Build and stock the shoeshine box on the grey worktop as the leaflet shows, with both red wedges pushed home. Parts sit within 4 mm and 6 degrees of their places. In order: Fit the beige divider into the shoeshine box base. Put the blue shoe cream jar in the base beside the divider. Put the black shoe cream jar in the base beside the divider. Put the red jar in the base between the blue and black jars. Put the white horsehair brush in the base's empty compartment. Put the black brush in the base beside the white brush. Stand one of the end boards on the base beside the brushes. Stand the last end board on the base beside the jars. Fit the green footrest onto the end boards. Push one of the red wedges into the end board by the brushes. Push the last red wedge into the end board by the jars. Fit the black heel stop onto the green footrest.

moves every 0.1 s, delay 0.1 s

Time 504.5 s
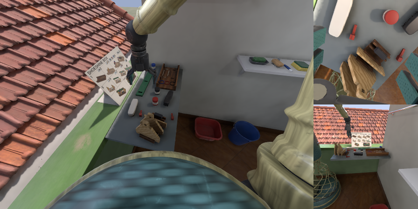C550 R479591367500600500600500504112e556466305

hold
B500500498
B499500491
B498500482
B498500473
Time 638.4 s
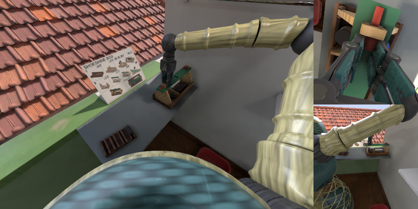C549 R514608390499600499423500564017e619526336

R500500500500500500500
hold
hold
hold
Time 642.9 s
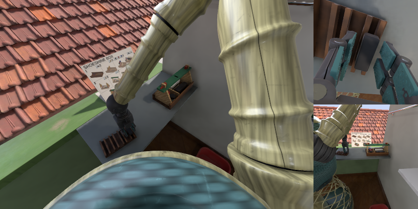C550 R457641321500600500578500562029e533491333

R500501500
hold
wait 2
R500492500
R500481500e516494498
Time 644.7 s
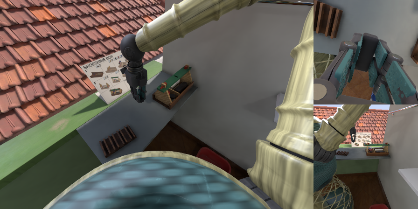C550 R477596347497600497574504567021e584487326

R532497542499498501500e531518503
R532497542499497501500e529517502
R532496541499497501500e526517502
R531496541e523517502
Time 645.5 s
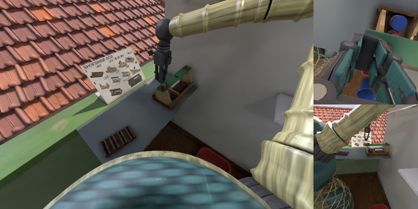C550 R505592383493599492569510572021e609504328

R531498541500497501500e511515504
R530499540499497500500e508515506
R530502541499498500500e506516507
R530507540500498501500e505517508
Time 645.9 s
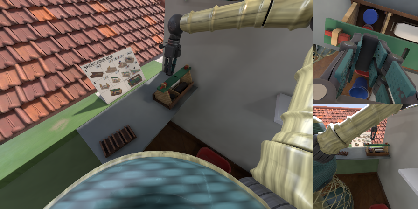C550 R519592401492599490566513574021e614511330

R528514536500498501500e503518509
R523520530500498501500e501517510
R513520518e500513508
R504516507e500508505
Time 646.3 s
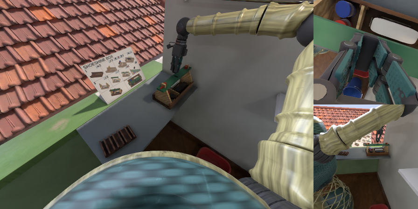C550 R531599416490599489563515576021e616519334

R500508501
hold
hold
hold
hold
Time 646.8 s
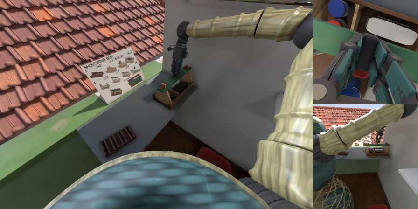C550 R532602417491599489563514576021e616521335

R500500499
R501501497
R503502496
R503502496
R503502496
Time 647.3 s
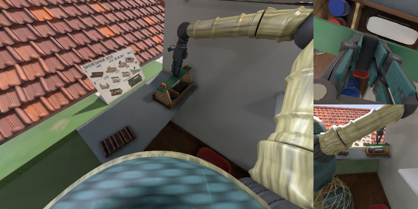C550 R532602416491599489563514576021e617521335

R503502496
R503502497
R502503498
R501503498
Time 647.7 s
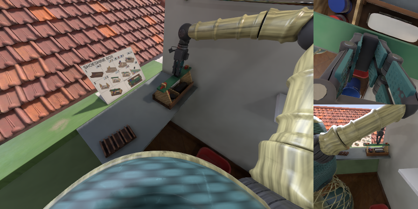C550 R534603415491599489563514576021e619521334

R500503500
R500502500500500499500
R499501500501500498500
R498501499503500497500
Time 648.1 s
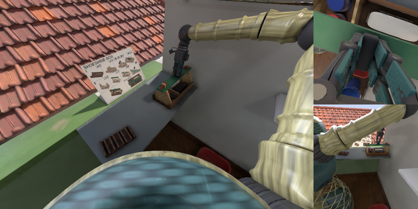C550 R534605415491599489563514576021e619522334

R498502498505500496500
R498503498506499496500
R498502498506500496500
R498503498504500496500
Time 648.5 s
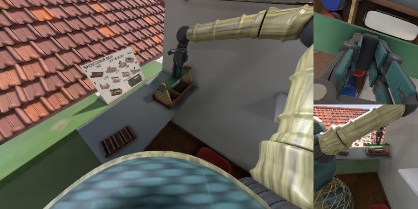C550 R534606414496600496564506577021e618519333

R499504499502500498500e499500501
R500504500e501503501
R501502500500500500500e501502500
R500500499
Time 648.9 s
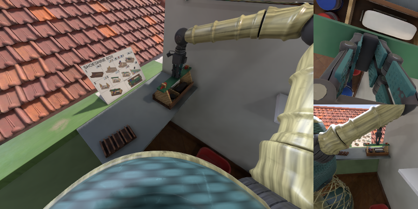C550 R534608414500600500564500577021e617518333

hold
hold
R499500500500500500515
hold
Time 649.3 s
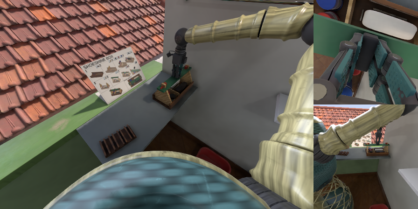C550 R534608414500600500564500577021e617518333

hold
hold
hold
hold
R500490500
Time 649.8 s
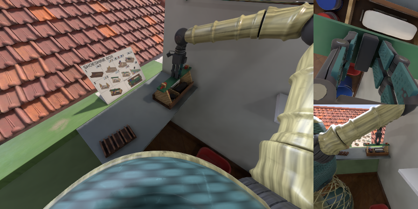C550 R533608414500600500564500577036e617518333

R500478500500500500540
R501467498500500500540e502489492
R503461496500500500540e504488489
R509459492500500500540e508486485
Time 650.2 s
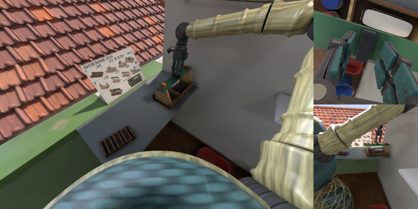C550 R534599413500600500564500577053e617515331

R514460488500500500536e513486481
R519463483e518489478
R521469482e519492478
R517478486e515494483
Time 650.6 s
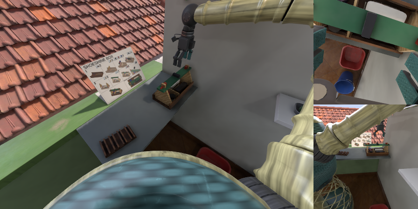C550 R540582408499600500564500577112e623509322

R511486492e509497490
R504494496
hold
hold
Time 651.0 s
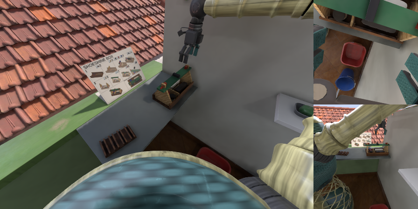C550 R545575404499600500564500577112e628507317

hold
hold
hold
hold
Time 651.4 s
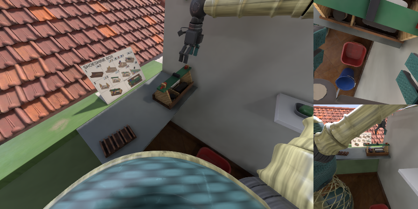C550 R545575404500600500564500577112e628507317

hold
hold
hold
hold
